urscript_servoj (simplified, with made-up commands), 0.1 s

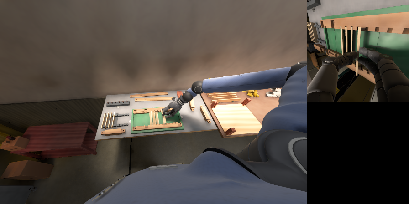R joints 80 68 -114 120 -34 2 -127, 567 -249 76, 7 57 -82, -14 -81 -57, 0, tips 0 -11 176, 15 11 177, -15 11 177. Torso joints 926. Base. Head -15 50. Camera 130 -29 837, 61 -16 -77, -26 -97 0
servoj([1.4023, 1.1872, -1.9947, 2.0926, -0.5964, 0.0405, -2.2191])
rq_move(255)
set_thumb([0.000, -0.011, 0.176])
set_index([0.015, 0.011, 0.177])
set_middle([-0.015, 0.011, 0.177])
set_torso([0.926])
set_base([0.000, 0.000, 0.0000])
set_head([-0.2637, 0.8811])

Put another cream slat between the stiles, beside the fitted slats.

servoj([1.3929, 1.1893, -1.9933, 2.0860, -0.5781, 0.0533, -2.2290])
set_thumb([0.000, 0.011, 0.164])
set_index([0.015, -0.006, 0.169])
set_middle([-0.015, -0.006, 0.169])
set_base([0.000, 0.000, 0.0007])
